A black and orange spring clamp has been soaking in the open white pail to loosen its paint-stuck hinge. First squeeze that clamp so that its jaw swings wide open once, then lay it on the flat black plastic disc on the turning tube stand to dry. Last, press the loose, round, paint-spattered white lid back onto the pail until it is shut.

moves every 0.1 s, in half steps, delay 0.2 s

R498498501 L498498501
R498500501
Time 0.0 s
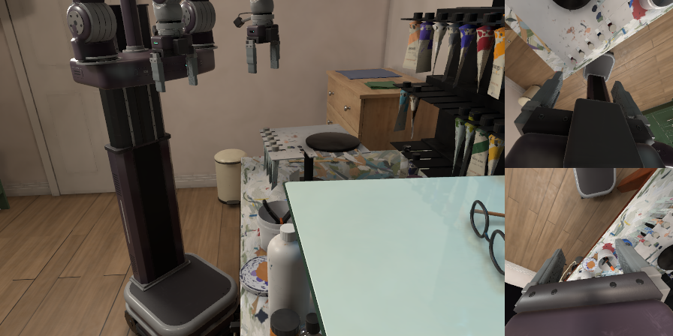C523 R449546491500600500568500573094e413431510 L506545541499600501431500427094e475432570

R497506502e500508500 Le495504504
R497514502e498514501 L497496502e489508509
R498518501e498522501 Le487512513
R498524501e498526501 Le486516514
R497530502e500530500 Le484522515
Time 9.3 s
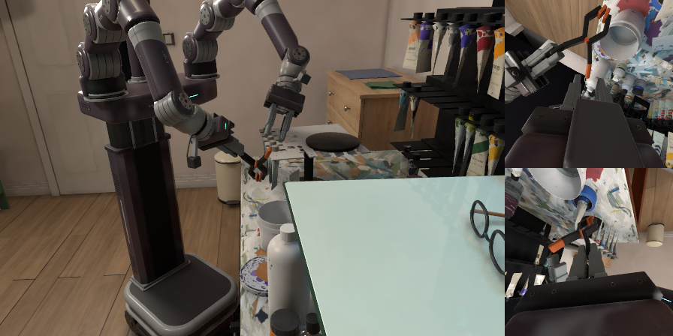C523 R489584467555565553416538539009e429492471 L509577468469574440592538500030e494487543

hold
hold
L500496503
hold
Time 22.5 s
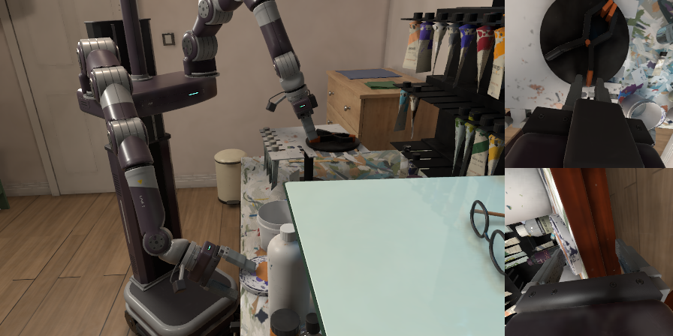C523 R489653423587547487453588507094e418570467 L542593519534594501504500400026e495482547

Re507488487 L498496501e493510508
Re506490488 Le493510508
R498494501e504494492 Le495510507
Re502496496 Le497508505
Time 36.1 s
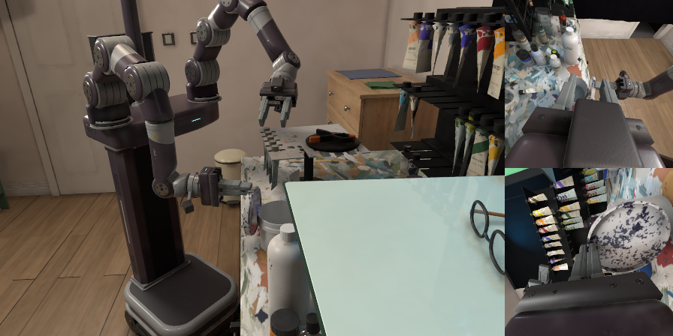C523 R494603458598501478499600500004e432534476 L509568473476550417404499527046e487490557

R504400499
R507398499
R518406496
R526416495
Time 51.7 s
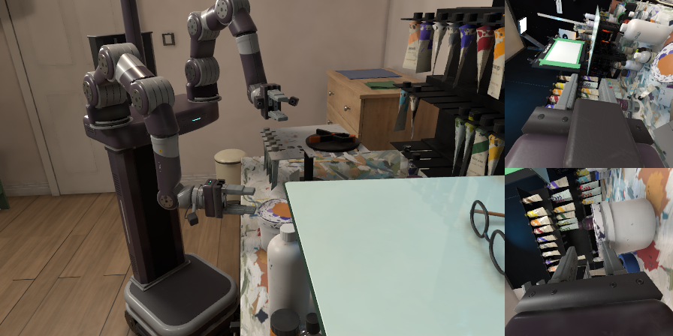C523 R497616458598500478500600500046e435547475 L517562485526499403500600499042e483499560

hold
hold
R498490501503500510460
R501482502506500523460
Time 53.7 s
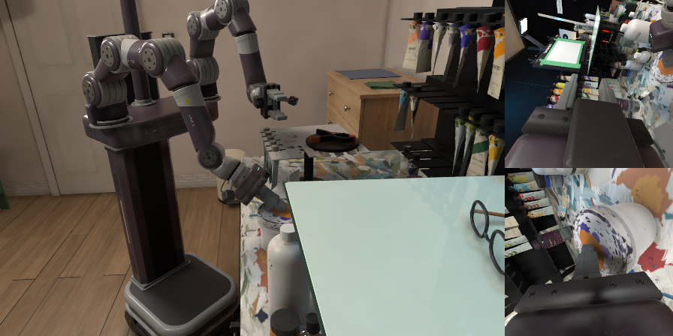C523 R516620453579559482442581512000e443525483 L516561485526499403500600499042e484499560

hold
R498530501
R497518500
R496502501
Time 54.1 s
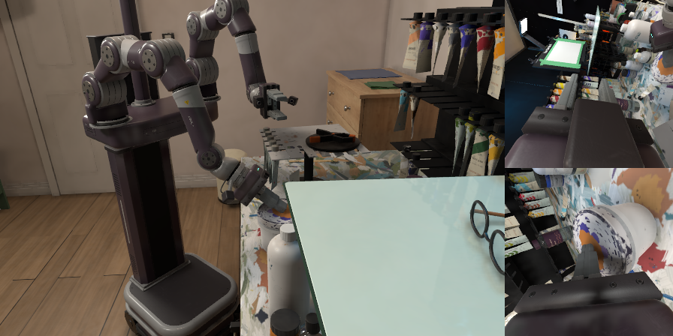C523 R516620453579559482442581512000e443526483 L516561485526499403500600499042e484499560

R494482502
R488462504
R465450510
R440456517
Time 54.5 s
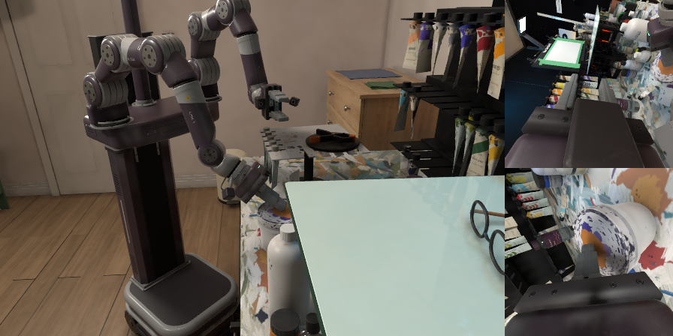C523 R516616453577561482440579513000e442520485 L518562484526500403500600500042e484499560

R432466518
R436474515
R450482511
R468488508
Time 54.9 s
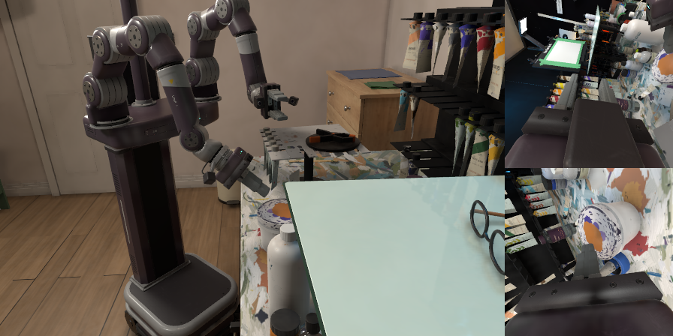C523 R502608456577561482440579513000e434510486 L517562485526499403500600499042e483499560

R484494505
hold
hold
R487490503500500500540
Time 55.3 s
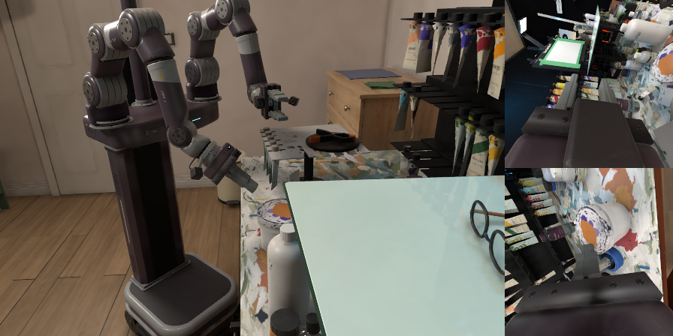C523 R498607457577561482440579513000e431507486 L517562485526499403500600499042e483499560

R475480507500500500540
R462468510500500500540
R453462511500498500519
R460468511
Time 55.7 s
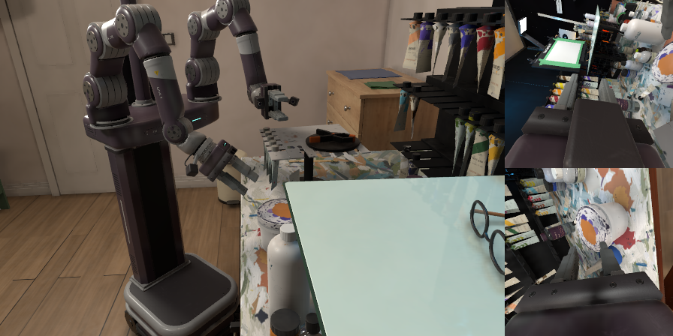C523 R493603458577562482440579513055e427503487 L517562485526499403500600499042e483499560

R473480508
R488490504
hold
hold
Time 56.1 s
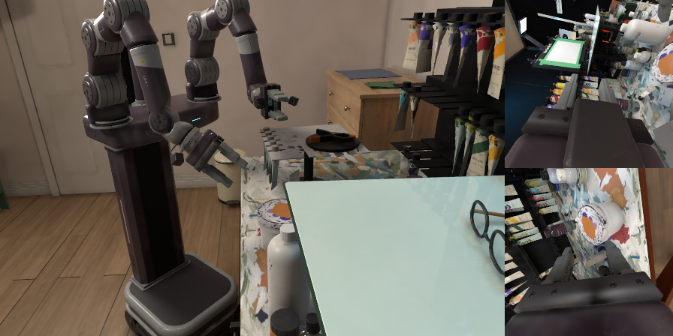C523 R487598460577562483440579513060e423498489 L517562485526499403500600499042e484499560

hold
hold
hold
hold
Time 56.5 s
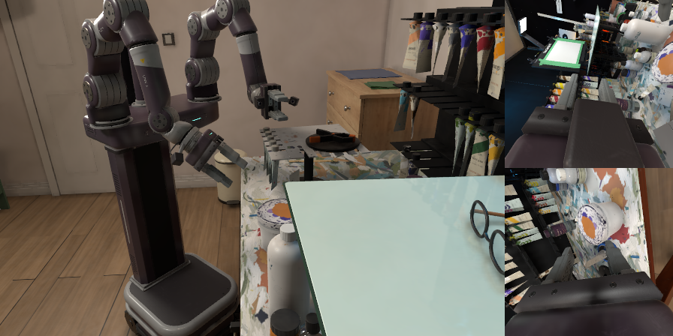C523 R487598460577562483440579513060e422498489 L517562485526499403500600499042e483499560

hold
hold
hold
hold
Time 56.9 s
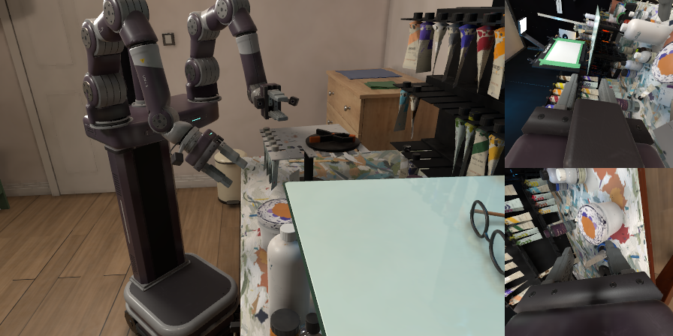C523 R487598460577562483440579513060e423498489 L517562485526499403500600499042e483499560

hold
hold
hold
hold
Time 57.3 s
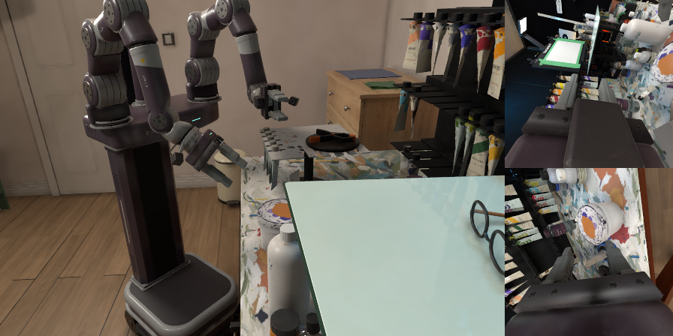C523 R487598460577562483440579513060e423498489 L517562485526499403500600499042e483499560

hold
hold
hold
hold
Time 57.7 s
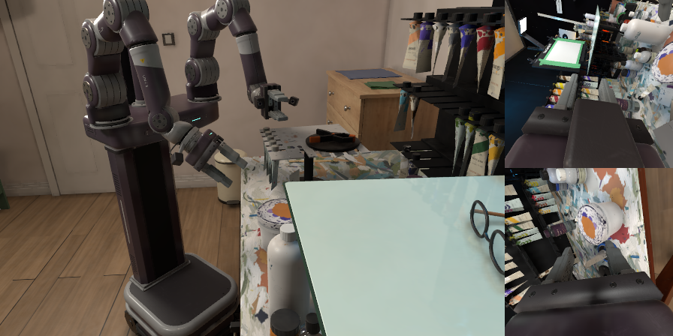C523 R487598460577562483440579513060e423498489 L517562485526499403500600499042e483499560

done
